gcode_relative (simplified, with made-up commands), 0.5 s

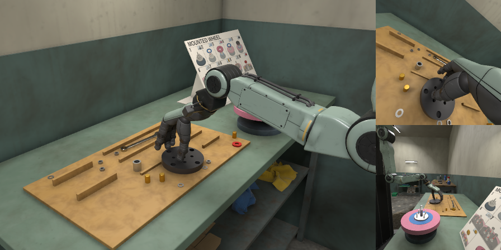R 559 129 52, 1 7 -100, 99 14 2, 62, tips 20 42 151, 33 126 149, -2 121 154, -17 120 147. Base. Camera -116 556 493, 75 -52 -41, -57 -83 0

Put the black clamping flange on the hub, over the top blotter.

G91 G1 X0.0 Y0.0 Z0.0 A0.0 B0.0 C0.0 S104.3
M100 (thumb) -1.9 -33.2 -0.1
M100 (index) -3.0 9.1 -4.1
M100 (middle) 0.0 28.3 -5.2
M100 (ring) -1.2 19.0 -5.9
